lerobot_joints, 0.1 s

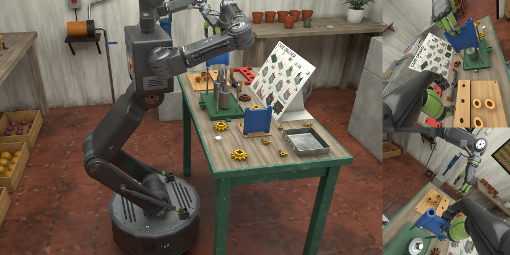R joints 110 16 -85 95 112 -62 -1, 390 103 1100, -1 -1 -100, 13 99 -1, 6, tips 15 35 124, 24 56 125, 5 57 125, -10 43 56, -22 41 51. L joints 115 75 -98 96 122 -77 -40, 439 339 1060, -1 0 -100, -47 88 0, 45, tips 15 -17 124, 24 -77 125, 6 -77 125, -10 -40 66, -21 -39 60. Torso joints 380. Base. Camera -231 -1501 1615, 25 83 -50, 96 -29 0
{"right_j1.pos": 110.5, "right_j2.pos": 15.6, "right_j3.pos": -85.0, "right_j4.pos": 94.9, "right_j5.pos": 111.7, "right_j6.pos": -62.0, "right_j7.pos": -0.9, "right_grip.pos": 7, "right_thumb_x.pos": 14.9, "right_thumb_y.pos": 35.3, "right_thumb_z.pos": 124.1, "right_index_x.pos": 24.1, "right_index_y.pos": 56.4, "right_index_z.pos": 125.4, "right_middle_x.pos": 5.5, "right_middle_y.pos": 57.1, "right_middle_z.pos": 125.4, "right_ring_x.pos": -10.4, "right_ring_y.pos": 43.1, "right_ring_z.pos": 55.7, "right_little_x.pos": -21.9, "right_little_y.pos": 41.4, "right_little_z.pos": 50.7, "left_j1.pos": 115.1, "left_j2.pos": 75.0, "left_j3.pos": -98.4, "left_j4.pos": 95.7, "left_j5.pos": 122.1, "left_j6.pos": -77.0, "left_j7.pos": -40.2, "left_grip.pos": 47, "left_thumb_x.pos": 15.1, "left_thumb_y.pos": -17.1, "left_thumb_z.pos": 124.3, "left_index_x.pos": 23.6, "left_index_y.pos": -76.9, "left_index_z.pos": 125.2, "left_middle_x.pos": 6.1, "left_middle_y.pos": -77.0, "left_middle_z.pos": 125.1, "left_ring_x.pos": -10.2, "left_ring_y.pos": -40.5, "left_ring_z.pos": 66.0, "left_little_x.pos": -21.4, "left_little_y.pos": -39.1, "left_little_z.pos": 59.6, "t1.pos": 379.7, "forward.pos": 0.0, "left.pos": 0.0, "turn_left.pos": 0.0}

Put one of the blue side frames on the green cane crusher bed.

{"right_j1.pos": 110.2, "right_j2.pos": 15.8, "right_j3.pos": -85.2, "right_j4.pos": 95.5, "right_j5.pos": 111.4, "right_j6.pos": -61.4, "right_j7.pos": 0.0, "right_grip.pos": 0, "right_thumb_x.pos": 17.9, "right_thumb_y.pos": 58.3, "right_thumb_z.pos": 115.1, "right_index_x.pos": 21.1, "right_index_y.pos": 42.4, "right_index_z.pos": 119.4, "right_middle_x.pos": 5.5, "right_middle_y.pos": 45.1, "right_middle_z.pos": 119.4, "right_ring_x.pos": -10.7, "right_ring_y.pos": 43.4, "right_ring_z.pos": 55.4, "right_little_x.pos": -21.5, "right_little_y.pos": 41.4, "right_little_z.pos": 50.7, "left_j1.pos": 115.1, "left_j2.pos": 75.0, "left_j3.pos": -98.4, "left_j4.pos": 95.7, "left_j5.pos": 122.1, "left_j6.pos": -77.0, "left_j7.pos": -40.1, "left_grip.pos": 47, "left_thumb_x.pos": 15.2, "left_thumb_y.pos": -17.6, "left_thumb_z.pos": 124.2, "left_index_x.pos": 23.5, "left_index_y.pos": -77.0, "left_index_z.pos": 125.2, "left_middle_x.pos": 6.1, "left_middle_y.pos": -77.2, "left_middle_z.pos": 125.1, "left_ring_x.pos": -9.8, "left_ring_y.pos": -40.5, "left_ring_z.pos": 66.0, "left_little_x.pos": -20.6, "left_little_y.pos": -38.6, "left_little_z.pos": 59.7, "t1.pos": 379.8, "forward.pos": 0.0, "left.pos": -0.1, "turn_left.pos": 0.0}
